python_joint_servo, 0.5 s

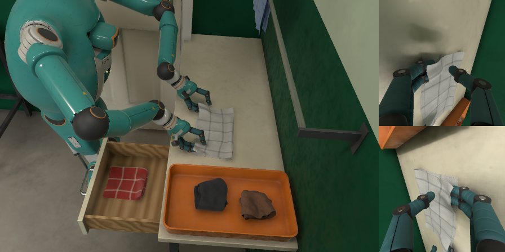R joints 66 64 -88 111 17 -53 -86, 533 -244 809, 70 2 -72, -72 -2 -70, 27, tips 0 -22 146, 12 21 146, -12 21 146. L joints 80 21 -91 88 25 -75 -77, 545 -23 813, 71 1 -70, 70 2 71, 26, tips 0 22 145, 12 -21 146, -12 -21 146. Torso joints 482. Base. Camera 524 -1055 1760, -3 69 -72, 100 8 4
right.servo_j([1.145, 1.122, -1.528, 1.929, 0.295, -0.927, -1.509])
right.gripper.move(0.027)
right.move_thumb(0.000, -0.022, 0.146)
right.move_index(0.012, 0.021, 0.146)
right.move_middle(-0.012, 0.021, 0.146)
left.servo_j([1.388, 0.371, -1.582, 1.535, 0.444, -1.305, -1.339])
left.gripper.move(0.026)
left.move_thumb(0.000, 0.022, 0.145)
left.move_index(0.012, -0.021, 0.146)
left.move_middle(-0.012, -0.021, 0.146)
torso.move(0.482)
base.move(0.000, 0.000, 0.000)

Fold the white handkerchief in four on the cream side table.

right.servo_j([1.146, 1.124, -1.528, 1.932, 0.294, -0.929, -1.508])
right.gripper.move(0.028)
right.move_index(0.012, 0.023, 0.147)
right.move_middle(-0.012, 0.024, 0.147)
left.servo_j([1.391, 0.373, -1.581, 1.539, 0.446, -1.309, -1.340])
left.move_thumb(0.000, 0.022, 0.146)
left.move_middle(-0.012, -0.022, 0.147)
